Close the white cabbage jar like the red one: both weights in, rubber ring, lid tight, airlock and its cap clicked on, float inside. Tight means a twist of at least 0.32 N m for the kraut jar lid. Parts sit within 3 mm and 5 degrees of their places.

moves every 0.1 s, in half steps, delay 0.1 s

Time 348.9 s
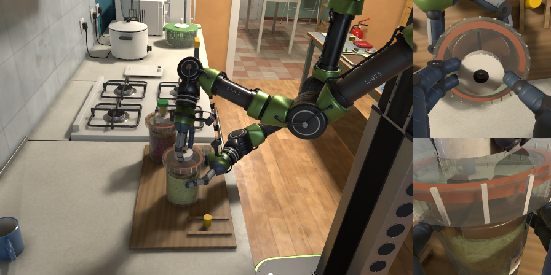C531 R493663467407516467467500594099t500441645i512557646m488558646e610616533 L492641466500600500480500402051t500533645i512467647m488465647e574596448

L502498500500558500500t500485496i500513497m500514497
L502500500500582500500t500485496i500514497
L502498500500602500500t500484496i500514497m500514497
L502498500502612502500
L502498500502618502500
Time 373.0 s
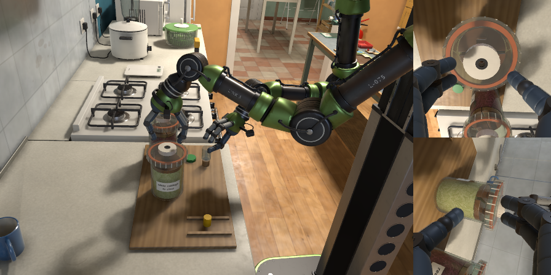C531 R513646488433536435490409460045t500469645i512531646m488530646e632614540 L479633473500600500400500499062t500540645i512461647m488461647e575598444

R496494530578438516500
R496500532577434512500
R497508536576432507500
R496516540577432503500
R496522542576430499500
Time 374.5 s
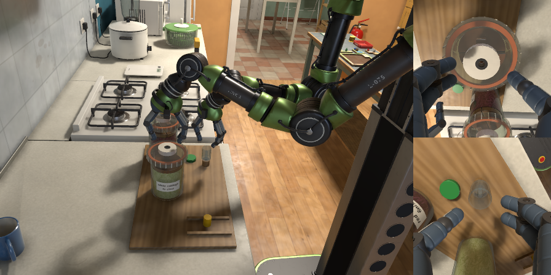C531 R511658511499600497587499452045t500469645i512531646m488530646e608616533 L479633473500600500400500499062t500540645i512461647m488461647e575598444

R502498500
hold
hold
R502514500 L511494486501494504500t500492500i500509499m500508499
R500532502 L522492470500486508500t500488500i500512499m500512499
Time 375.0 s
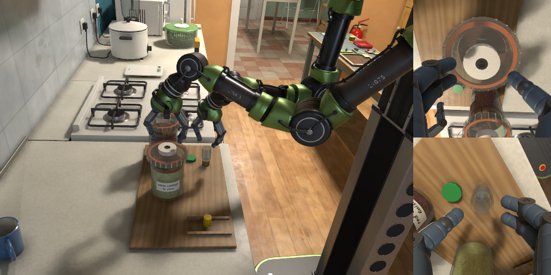C531 R511658511500600500589500454045t500469645i512531646m488530646e607616532 L479633473500600500400500499062t500540645i512461647m488461647e575598444

R500556502500502500500 L543496441500472510500t500488500i500512500m500512500
R502568500 L559506418500462512500t500493498i500505499m500505499
R502566498 L575526401500454508500t500498500i500502500m500502500
R502556498 L584548397501452506500t500493499i500505499m500505499
R502536498 L585574403502454500500t500484495i500513497m500512497
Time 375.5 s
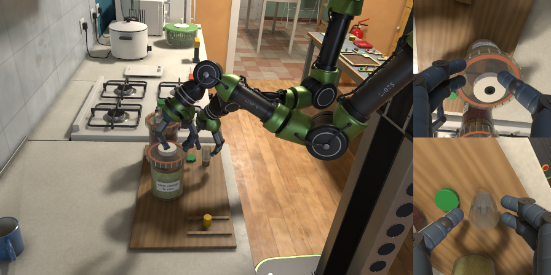C531 R511669512500600500588500453045t500469645i512531646m488530646e608616533 L488634460494600500403494478037t500527645i512473646m488473646e585605439

L583592411503458496500t500498500i500502500m500502500
L579606420504462493500t500505502i500497501m500497501
L576612426502466492500t500509503
L570610435500468492500m500497501
L563600441500472492500
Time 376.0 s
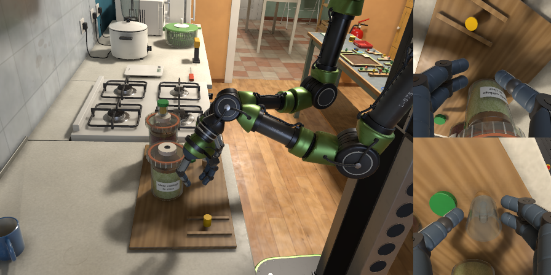C531 R511673512500600500588500453045t500469645i512531646m488530646e608616533 L503653443496600500412497452033t500525645i512475646m488475646e602613431

L550580455499478494500
L537558467501484496500
L524534480
hold
hold
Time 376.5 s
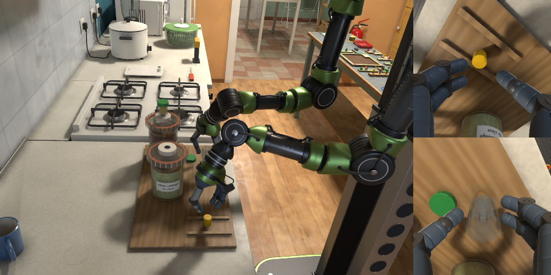C531 R511673512500600500588500453045t500469645i512531646m488530646e608616533 L512667435500600501419500441034t500526645i512475646m488475646e610614428

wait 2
Rt500504500i500496500m500496500
Ri500495500m500495500
Rt500505500
Rt500504500i500495500m500495500
Rt500504500i500496500m500495500
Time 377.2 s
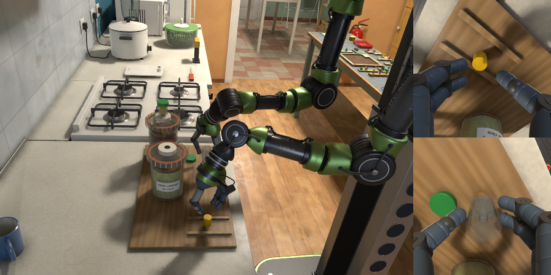C531 R511673512500600500588500453037t500472645i512527646m488526646e608616533 L512667435500600500419500441034t500526645i512475646m488475646e611615428

Rt500504500i500496500m500495500
Rt500504500i500496500m500495500
Rt500499500i500496500m500501500
Rt500505499i500496499m500496499
Rt500519493i500487496m500485495
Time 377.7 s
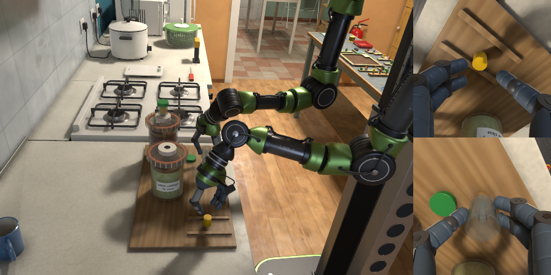C531 R511673512500600500588500453030t500475645i512522647m488522647e608616533 L512667435500600500419500441034t500526645i512475646m488475646e611615428

Rt500531485i500478491m500476490
Rt500533482i500474488m500473488
R502496500t500532483i500473488m500472488 L502502500
R502480500t500530484 L502520502
R500462500t500530485 L499542506498498500500
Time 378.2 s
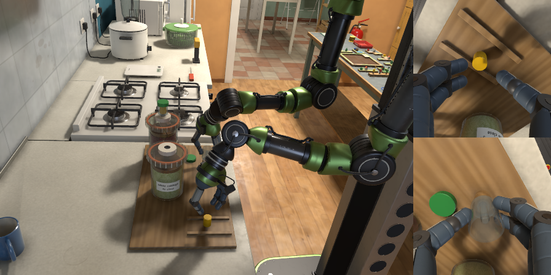C531 R511673512500600500588500453024t500480644i512521646m488521646e608616533 L512667435500600500419500441034t500526645i512475646m488475646e611615428

R497432495 L499558506
R491410486 L499560504
R476390469498500500500 L502544500
R461380449
R448374434498500498500
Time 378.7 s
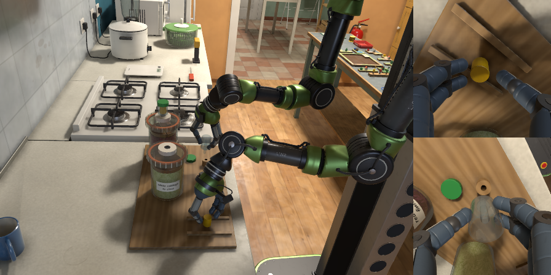C531 R509658509500600500588500453024t500480644i512521646m488521646e605616532 L512677436500600499420500440034t500526645i512475646m488475646e610614428

R441372427
R438374424499500496500
R435380419
R428394412499500496500
R421414404
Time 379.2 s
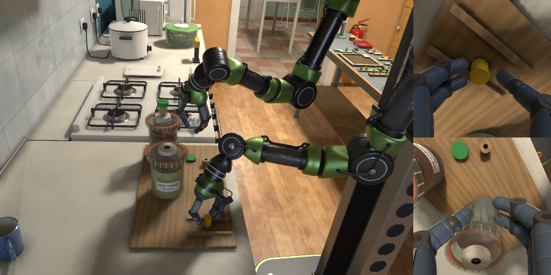C531 R496634494502600499588498453024t500480644i512521646m488521646e586611522 L512678436500600499420500440034t500526645i512475646m488475646e610614428

R416446401498500498500
R419476404
R434498421498500500500
R454508444
R474508468
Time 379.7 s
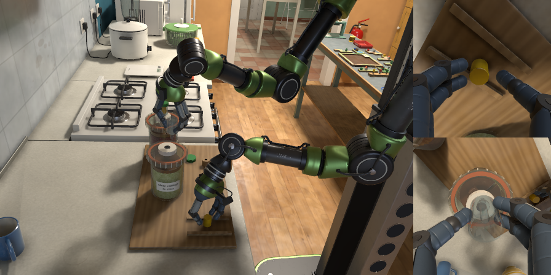C531 R481626476504600499588496453024t500480644i512521646m488521646e567600509 L512678435500600500420500440034t500526645i512475646m488475646e610614428

hold
hold
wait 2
Ri500472487m500471487
hold
hold
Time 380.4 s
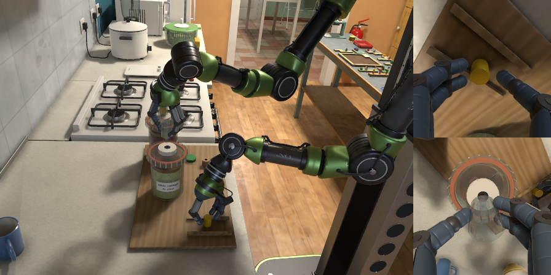C531 R478627473503600498588496453024t500480644i512521646m488521646e564598507 L512678435500600500420500440034t500526645i512475646m488475646e610614428

L502498502
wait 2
R504512501498498500500
R504524499498498498500
R504532501
R504532501
R504534501
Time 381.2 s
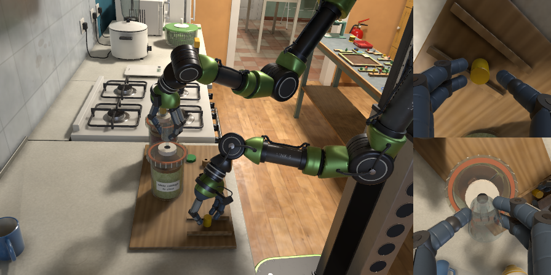C531 R479630473504600498589495454024t500480644i512521646m488521646e564598507 L512678436500600500420500440034t500526645i512475646m488475646e610614428

R502536500t500529486
R502536500
R502534500
R504532501
R504538501
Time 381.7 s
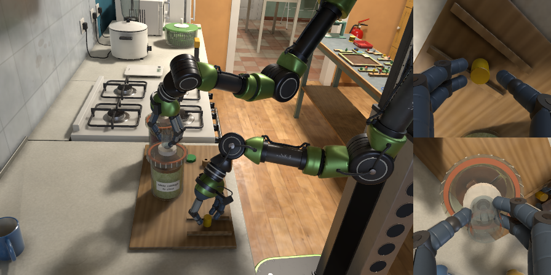C531 R478636473504600497589495454024t500480644i512521646m488521646e565599508 L512678436500600500420500440034t500526645i512475646m488475646e610614428

R504540503t500531484i500474490m500473489
L496502501
hold
hold
hold
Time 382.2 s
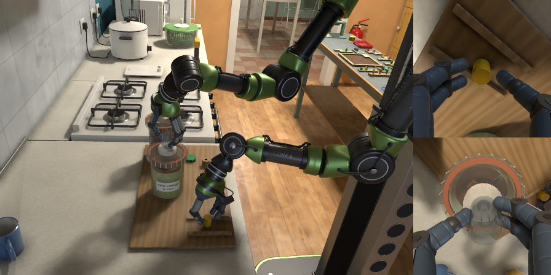C531 R478637473503600497589496454024t500481643i512522645m488522646e565599508 L512678436500600500420500440034t500526645i512475646m488475646e609614428

hold
R504522501
R504510501
R504500501
R504490501
R506490501
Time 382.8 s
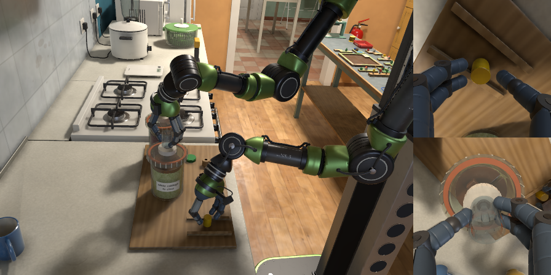C531 R478636473504600497589495454024t500481643i512522646m488522646e565599508 L512678436500600500420500440034t500526645i512475646m488475646e609614428

hold
hold
hold
R504492501
hold
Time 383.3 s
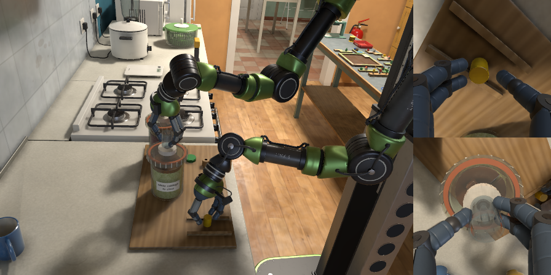C531 R479636473505600497589495454024t500480643i512521646m488522646e565599508 L511678436500600500420500440034t500526645i512475646m488475646e610614428

Rt500524489i500480492m500478492 Lt500496500i500503500m500504500
Rt500509497i500493498m500492498 Li500504500
Rt500499500i500501500m500501500 Lt500496500i500504500m500504500
Rt500498500i500502500m500502500 Lt500496500i500504500m500504500
Rt500498500i500503500m500503500 Lt500496500i500504500m500504500
Rt500497500i500504500m500504500 Lt500496500i500504500m500504500
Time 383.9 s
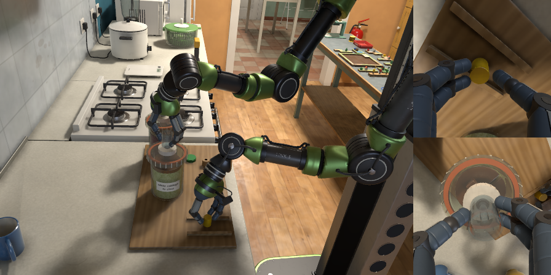C531 R479635473504600497589495454030t500477644i512524647m488524647e565599508 L512678436500600500420500440024t500521645i512479646m488480646e610614428

Rt500493501i500506500m500506500 Lt500496500i500504500m500504500
Rt500493501 Lt500496500i500504500m500504500
Rt500495501 Lt500501500i500504500m500504500
Lt500499500i500501500m500501500
Lt500495498i500502499m500502499
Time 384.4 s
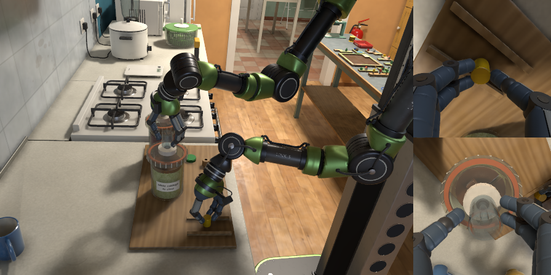C531 R479635473504600497589495454043t500470645i512530647m488530647e565599508 L511678436500600500420500440018t500519646i512484647m488484647e610614428

Lt500491497i500504498m500504498
L502496500t500491497i500505498m500505498
R502486500 L502478500i500506498m500506498
R502470500 L502456500
R502448500 L502440500
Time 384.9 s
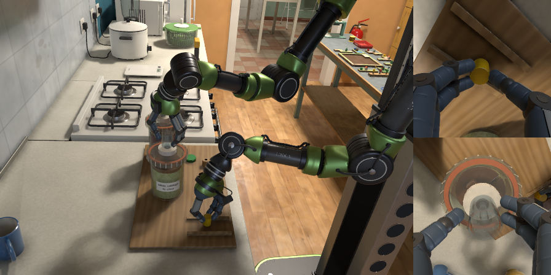C531 R479634473504600497589495454044t500469645i512530647m488530647e565599508 L511676436500600500420500440015t500516645i512483646m488484646e610614428

R504432501 L502438500
R502434500 L502454500
R502446500
R502466502
hold
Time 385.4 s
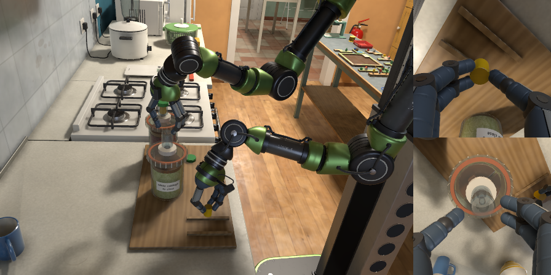C531 R479623473504600497589495454044t500469645i512530647m488530647e563597506 L512668436500600500420500440015t500516645i512483646m488484646e610614428

hold
hold
hold
R514494513500502502500t500496501i500504500m500504500
R525492528499508504500
R545504552499516506500t500496500
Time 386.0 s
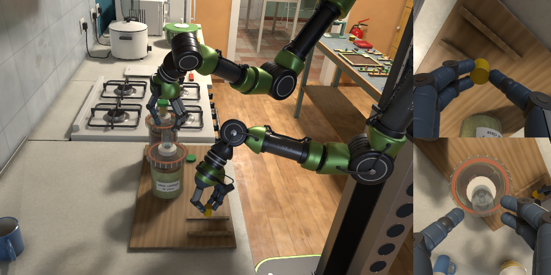C531 R479622474504600497589495454045t500469645i512531647m488531647e562597506 L511667436500600500420500440015t500516645i512483646m488484646e610614428

R561522570500526508500
R573552582504536511500
R576576587508546512500 L502496502
R574596587510552512500 L496484507
R568608585510556512500 L489466514
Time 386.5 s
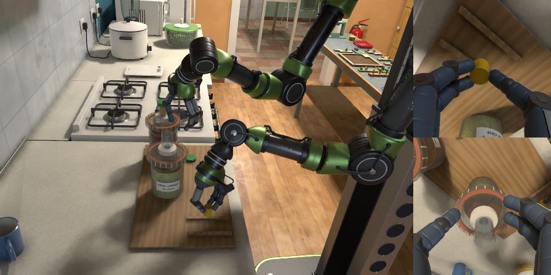C531 R489627486498600498579501438052t500465645i512534647m488534647e575606514 L511667436500600500420500440015t500516645i512483646m488484646e610614428

R561616584506558511500 L476438526500500498500
R548620585502558511500 L466414538
R533622588496552509500 L457392549
R517622589493544505500 L454378556500500498500
R497614585490530500500 L452372558
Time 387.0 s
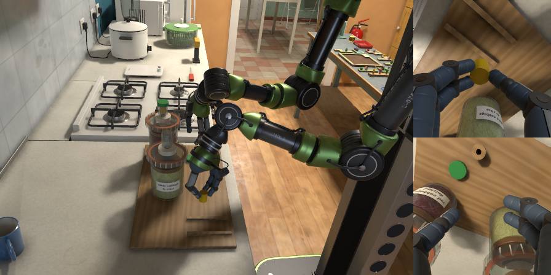C531 R500650503491600503550507413052t500465645i512534647m488534647e590613523 L507656441501600500420501440015t500516645i512483646m488484646e603613430

R482602578489518494500 L451370559502500498500
R477580561491506492500 L447370561502500498500
R481556545494500491500 L445374562501500496500
R489532524 L437382569
L432398576501500496500
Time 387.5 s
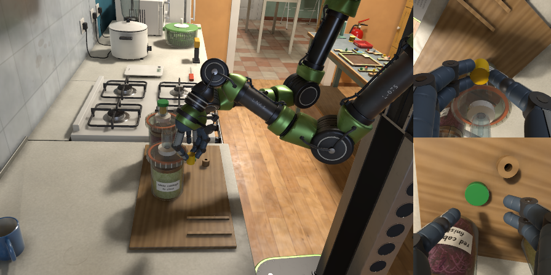C531 R498669517494600498538500407052t500465645i512534647m488534647e591613527 L496631453502600500420502440015t500516645i512483646m488484646e586606438

R499504504 L428428585
L425460587
L438488573
L454502554502500500500
L476506530
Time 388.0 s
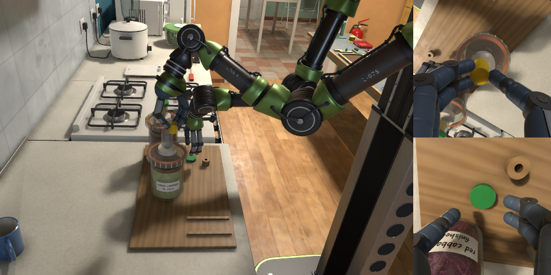C531 R497671519496600497538499408052t500465645i512534647m488534647e590613528 L482617469504600500420504440015t500516645i512483646m488484646e568592448

hold
hold
hold
L502498498
R502498498
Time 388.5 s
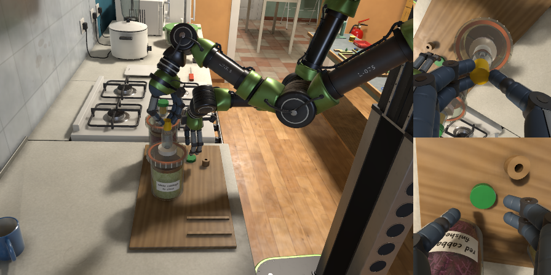C531 R497671519496600497538499408052t500465645i512534647m488534647e590613528 L478618473504600501420504440015t500516645i512483646m488484646e566589450

hold
hold
hold
R503496496 L503498496
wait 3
R502520500 L504508499500502502500
R502542500502502502500 L504520499498502502500
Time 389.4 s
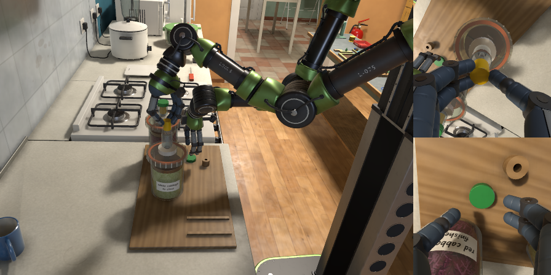C531 R497671518496600497538499408052t500465645i512534647m488534647e590613528 L478618472504600501420504440015t500516645i512483646m488484646e566589450

R504560503 L504530499
R502560500 L504532499
R502544500 L505530497
R502524498500500500500 L502524498
L502516498
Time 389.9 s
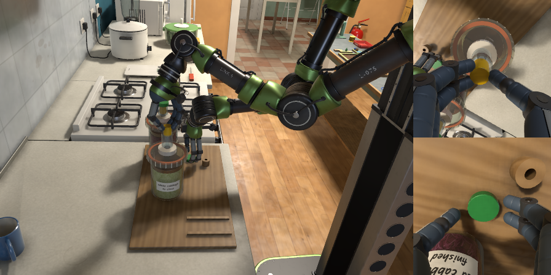C531 R497681519495600498538500407052t500465645i512534647m488534647e589613527 L479623472504600500419503441015t500516645i512483646m488484646e568591450

hold
hold
hold
Ri500501500 Lt500494498i500507498m500507498
hold
Rt500504500i500496500m500496500 Lt500495498i500505498m500505498
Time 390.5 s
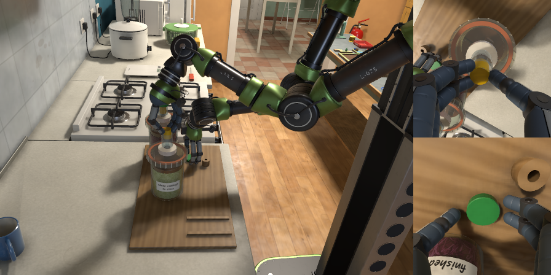C531 R497682519495600498538500407052t500465645i512533646m488534647e589613527 L479626472503600500419503441015t500516645i512483646m488484646e568591450

Rt500505500i500495500m500495500 Lt500498500i500501500m500501500
Rt500505500m500495500 Lt500501500i500499500m500499500
R502498500t500505500i500495500m500495500 Lt500502500i500497500m500497500
Rt500505500i500495500m500494500 Lt500503500i500496500m500496500
Rt500505500i500495500m500495500 Lt500503500i500496500m500496500
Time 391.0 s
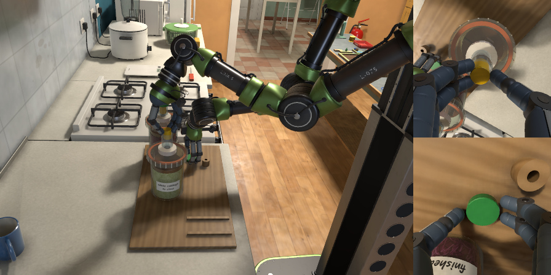C531 R497682519495600498538500407042t500470645i512529646m488529647e589613527 L479626472503600500419503441019t500518645i512482646m488483646e568591450

Rt500505500i500495500m500494500 Lt500503500
Rt500499500i500499500m500499500 Lt500503500m500498500
Rt500513496i500491498m500490497
Rt500526489i500481493m500480492
R502496498t500535482i500473489m500472488 L502496498t500501500
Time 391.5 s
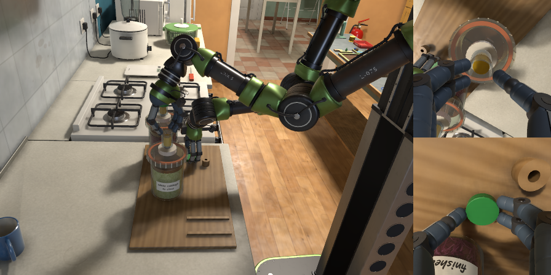C531 R497682519495600498538500407035t500473645i512525647m488525647e589613527 L479626472503600500419503441027t500522645i512478647m488479647e568591450

R502478498t500533484 L502480498
R502458498i500472489m500472489 L502464498
R502444498t500531485 L502450498
R502442498 L504450499
R502456498 L502462498
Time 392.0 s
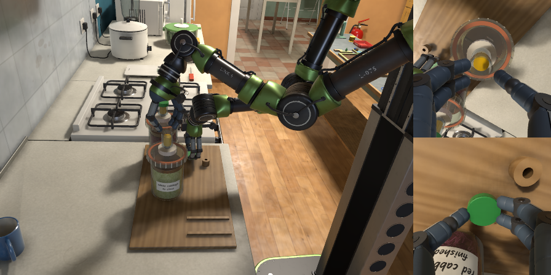C531 R497677519495600498538500407031t500477644i512525646m488524646e589613528 L478622472503600500419503441028t500523645i512478647m488478647e567591450

hold
hold
L502496498
hold
hold
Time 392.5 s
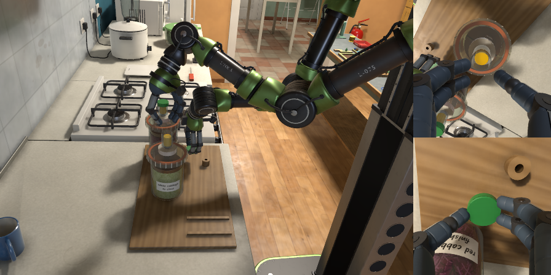C531 R497672519495600498538500407031t500477644i512525646m488524646e590613528 L478617472503600500419503441028t500523645i512478647m488478647e566590450

R508482491500504500500 L514500482
R512464482500510500500 L524502464
R519434465500516500500 L543504431
R521408449500518500500 L560506404
R513386435 L575508381
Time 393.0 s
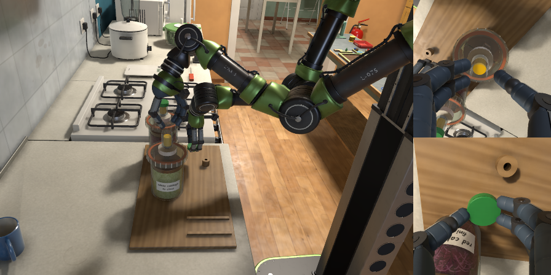C531 R498666516495600498533500406031t500477644i512525646m488524646e590613527 L482618466503600500419503441028t500523645i512478647m488478647e568592448

R500372429499504496500 L582508368
R483366425499490494500 L586510360
R469364422499480494500 L586510360
R459366422499470496500 L584510366
R451370419499466496500 L578508377
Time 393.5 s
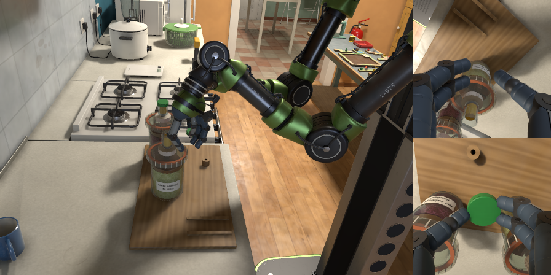C531 R496641502497600498535499406031t500477644i512525646m488524646e582610521 L498620440503600501419503441028t500523645i512478647m488478647e582604435

R444380413498462498500 L565506403
R440396404500460498500 L547504430
R437432399500460498500 L529502459
R439466398500462498500
R450492414498470498500t500530486i500471488
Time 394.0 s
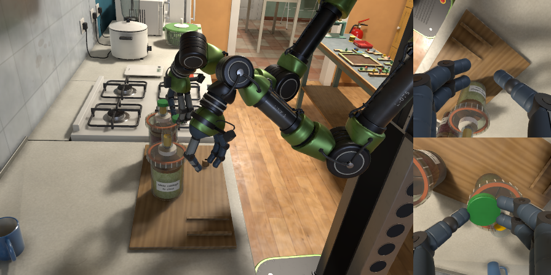C531 R485621484500600498558498418031t500477644i512525646m488524646e566600510 L508621424503600501419503441028t500523645i512478647m488478647e593610428

R464504436498478500500
R479506463
hold
hold
hold
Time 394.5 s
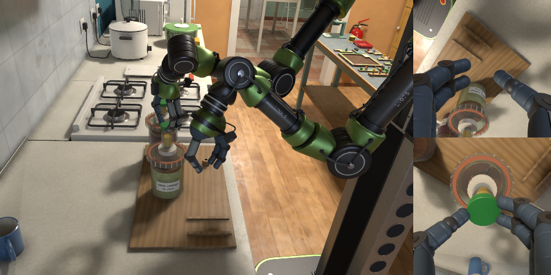C531 R478622473501600497567497426031t500477644i512525646m488524646e560594503 L508621423503600500419503441028t500523645i512478647m488478647e594610427

hold
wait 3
R503500505 L502498502
hold
hold
hold
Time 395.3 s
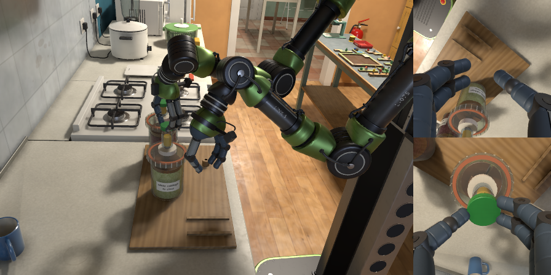C531 R478622473501600497567497426031t500477644i512525646m488524646e560594503 L508621423503600500419503441028t500523645i512478647m488478647e594610427

hold
R504510501
R504524499
R504530499
R504528499
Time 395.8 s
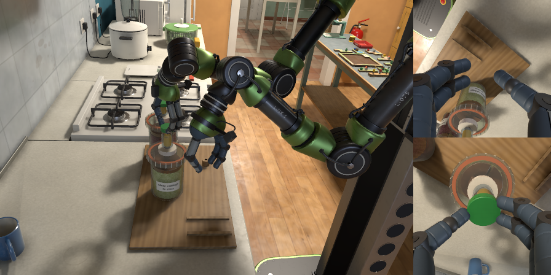C531 R478624473501600497567497426031t500477644i512525646m488524646e561595504 L508621423503600500419503441028t500523645i512478647m488478647e594610427

hold
R502510500
hold
hold
hold
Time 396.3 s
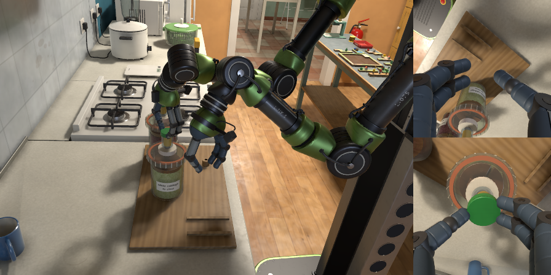C531 R478627473501600497567497426031t500477644i512525646m488524646e562595504 L508621423503600500419503441028t500523645i512478647m488478647e594610427

hold
R504500501
R504504501
R502508500
R502512502
R504514503
R504518503
R504522503t500530487
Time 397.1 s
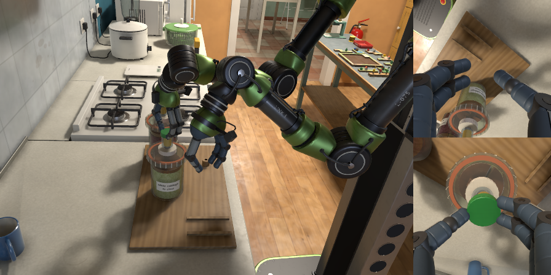C531 R479628473501600497567497426031t500477644i512525646m488524646e562595504 L508621423503600500419503441028t500523645i512478647m488478647e594610427

R502526502 L500500502
R504530503
R504532503t500532484i500473490m500473489
R504532503
hold
